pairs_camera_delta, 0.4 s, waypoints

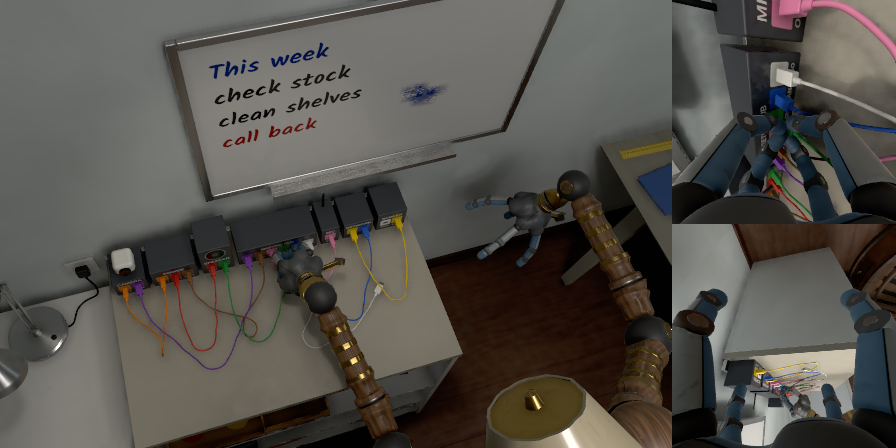R 462 28 1893, -53 45 72, -51 50 -70, 195, tips 0 -110 179, 109 0 179, 0 109 179, -109 0 179. L -137 94 1873, -35 -31 88, 81 38 45, 6, tips 0 16 177, 9 2 173, -1 -9 173, -16 -6 177. Base. Camera 1755, 4 -47 -88

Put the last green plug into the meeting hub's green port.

R: position x=+0 y=+0 z=+0 rotation rx=+0.1 ry=+0.1 rz=+0.1 thumb thumb_x=+0 thumb_y=+0 thumb_z=+0 middle middle_x=+0 middle_y=+0 middle_z=+0 ring ring_x=+0 ring_y=+0 ring_z=+0 | L: position x=-1 y=-5 z=+2 rotation rx=+0.1 ry=-0.1 rz=+0.0 grip=-6 thumb thumb_x=+0 thumb_y=-8 thumb_z=-4 index index_x=-3 index_y=-2 index_z=-2 middle middle_x=+1 middle_y=+2 middle_z=-1 ring ring_x=+13 ring_y=+5 ring_z=-7 | base forward=+0 left=+0 turn_left=+0.0
